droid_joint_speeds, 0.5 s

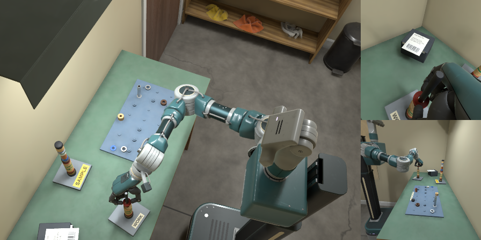R joints 73 23 -73 109 59 -73 71, 487 131 166, -22 31 -92, 93 34 -11, 14, tips 17 25 106, 18 66 108, 6 44 66, -10 42 58, -21 41 53. Torso joints 645. Camera 335 460 1332, 3 -52 -85, -97 -22 10

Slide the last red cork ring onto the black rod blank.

[-0.03, 0.01, -0.02, 0.00, -0.03, 0.03, -0.01, 0.88, 0.000, 0.000, 0.000, 0.000, 0.000, 0.000, 0.000, 0.000, 0.000, 0.000, 0.000, 0.000, 0.000, 0.000, 0.000, 0.000]
